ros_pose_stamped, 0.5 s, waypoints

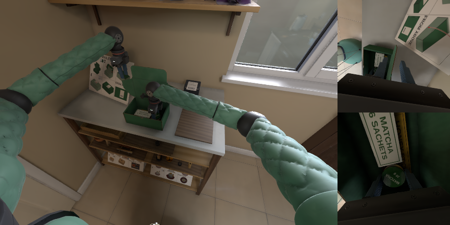R 739 189 32, 0 0 -100, 99 -13 0, 57. L 840 392 258, 1 0 -100, 99 -13 1, 34. Base. Camera 147 18 669, 70 10 -70, 15 -99 0
right_pose: {position: {x: 0.7390, y: 0.1885, z: 0.0325}, orientation: {x: -0.750, y: -0.661, z: -0.001, w: 0.000}}
right_gripper: {position: 0.0573}
left_pose: {position: {x: 0.8400, y: 0.3916, z: 0.2579}, orientation: {x: 0.753, y: 0.658, z: 0.002, w: 0.002}}
left_gripper: {position: 0.0339}
base: {forward: 0.0000, left: 0.0000, turn_left: 0.000}

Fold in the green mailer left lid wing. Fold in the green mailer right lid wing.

right_pose: {position: {x: 0.7395, y: 0.1885, z: 0.0429}, orientation: {x: -0.750, y: -0.661, z: -0.001, w: 0.000}}
right_gripper: {position: 0.0703}
left_pose: {position: {x: 0.8400, y: 0.3918, z: 0.2578}, orientation: {x: 0.753, y: 0.658, z: 0.002, w: 0.002}}
